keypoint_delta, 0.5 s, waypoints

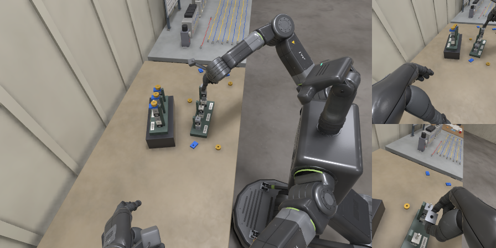R 32 666 765, -31 95 8, 27 0 96, 10, tips 16 27 124, 15 61 126, 6 45 63, -10 43 56, -22 42 51. L -135 537 137, 34 90 25, 60 0 -80, 96, tips 15 12 123, 21 -106 124, 4 -106 125, -13 -107 122, -28 -104 102. Base. Camera 871, -6 77 63, 100 8 0

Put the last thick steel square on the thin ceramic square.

R485525477501500508495500488t502515496i503485494m500500500r500500500l500500500 L500499501 B500500500
